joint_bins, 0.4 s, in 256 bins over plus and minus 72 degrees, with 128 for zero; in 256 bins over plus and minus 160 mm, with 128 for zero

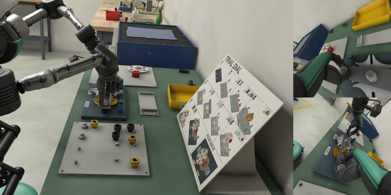R joints 116 46 -91 94 120 -66 -38, 543 -83 55, -2 0 -100, 13 99 0, 24, tips 21 27 124, 24 62 125, 7 70 125, -10 42 56, -22 42 51. L joints 142 42 -118 114 76 -85 103, 550 171 56, 0 0 -100, -82 -58 0, 25, tips 24 -27 124, 24 -66 125, 6 -68 126, -10 -43 56, -22 -42 51. Torso joints 135. Base. Camera 575 -1062 505, 11 91 -40, 99 -9 9

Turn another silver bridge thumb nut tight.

128 128 128 128 128 128 128 22 126 133 126 128 126 128 127 122 127 128 127 136 128 126 135 128 128 128 128 128 128 128 23 124 118 126 127 133 127 128 135 126 128 130 135 128 129 133 128 128 128 128
